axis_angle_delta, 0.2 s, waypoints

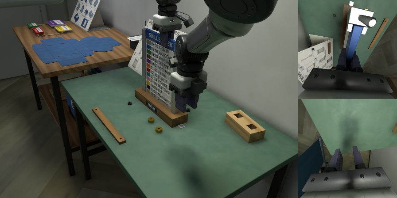R 354 -312 940, 0 1 -100, 100 0 0, 30. L 476 -33 1032, 0 1 -100, -100 0 0, 11. Camera -94 -813 1337, 46 73 -50, 85 -53 1

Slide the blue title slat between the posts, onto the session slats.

right position: 0.0 0.0 0.0
left position: 0.0 0.0 -0.5; rotation: 0.46 -0.83 -0.30 0.1; gripper: 0.0
